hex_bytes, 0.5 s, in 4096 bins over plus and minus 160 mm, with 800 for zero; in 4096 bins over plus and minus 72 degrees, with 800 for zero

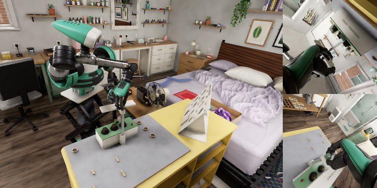R -76 494 748, 0 100 -1, -47 -1 -88, 15, tips 11 31 124, 24 61 126, 8 62 125, -10 43 56, -22 42 51. L -106 586 938, 86 0 -51, 51 0 86, 30, tips 15 -24 124, 23 -70 125, 6 -70 126, -10 -40 66, -21 -39 60. Base. Camera 1583, 3 48 88, 100 -6 0

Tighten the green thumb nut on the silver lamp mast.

8008008007FD801818FFC81E80D7F38008008007F67F67F3800800800800800800800800800800800800AF2800800800800800800800800800800800800800800800800800800
